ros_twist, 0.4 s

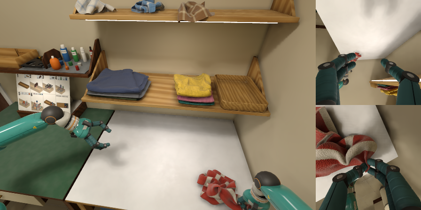R 357 -538 834, -1 -6 -100, -48 -88 5, 0, tips 0 -10 145, 12 5 147, -12 4 146. L 496 99 1046, 25 -65 -72, 97 18 18, 58, tips 0 38 145, 12 -37 146, -12 -38 146. Base. Camera 38 -206 1601, 79 12 -60, 14 -99 -1

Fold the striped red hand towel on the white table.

right_twist: {linear: {x: 0.015, y: 0.011, z: 0.125}, angular: {x: 0.03, y: -0.09, z: 0.09}}
right_gripper: {position: 0.000}
right_thumb: {thumb_x: 0.000, thumb_y: 0.000, thumb_z: 0.000}
right_index: {index_x: 0.000, index_y: 0.000, index_z: 0.000}
right_middle: {middle_x: 0.000, middle_y: 0.000, middle_z: 0.000}
left_twist: {linear: {x: 0.000, y: 0.000, z: 0.000}, angular: {x: 0.00, y: 0.00, z: 0.00}}
left_gripper: {position: 0.059}
left_thumb: {thumb_x: 0.000, thumb_y: 0.000, thumb_z: 0.000}
left_index: {index_x: 0.000, index_y: 0.000, index_z: 0.000}
left_middle: {middle_x: 0.000, middle_y: 0.000, middle_z: 0.000}
cmd_vel: {linear: {x: 0.000, y: 0.000}, angular: {z: 0.000}}
